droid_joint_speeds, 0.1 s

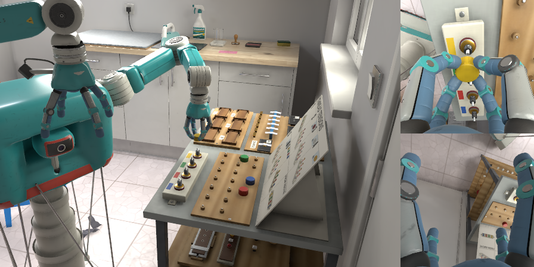R joints 142 42 -101 71 139 -99 -35, 438 -88 1157, 0 0 -100, 0 100 0, 126, tips 0 -73 123, 72 0 123, 0 72 123, -72 0 123. L joints 105 113 -95 131 -73 84 104, 311 422 911, -1 -1 -100, 40 92 -1, 24, tips 0 19 122, 19 0 122, 0 -19 123, -19 0 123. Torso joints 320. Base. Camera 1072 -431 1450, -60 68 -42, 75 67 2

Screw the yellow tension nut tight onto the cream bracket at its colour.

[0.00, 0.00, 0.00, 0.00, 0.00, 0.00, 0.00, 0.00, 0.000, 0.000, 0.000, 0.000, 0.000, 0.000, 0.000, 0.000, 0.000, 0.000, 0.000, 0.000, 0.00, 0.00, 0.00, 0.00, 0.00, 0.00, 0.00, 0.93, 0.000, 0.000, 0.000, 0.000, 0.000, 0.000, 0.000, 0.000, 0.000, 0.000, 0.000, 0.000, 0.000, 0.000, 0.000, 0.00]
